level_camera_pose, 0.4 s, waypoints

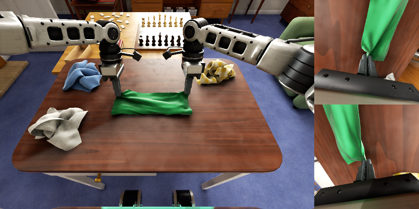R 117 417 368, 1 95 -30, -1 30 95, 2. L -150 418 359, 0 95 -32, 0 -32 -95, 2. Base. Head 0 54. Camera 1259, 0 81 58, 100 0 0
R529604342501595470499530595002 L463605340500595468500468405002 B500500500 E500500

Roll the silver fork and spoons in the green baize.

R529605343501595469499531595004 L463605340500595468500468405005
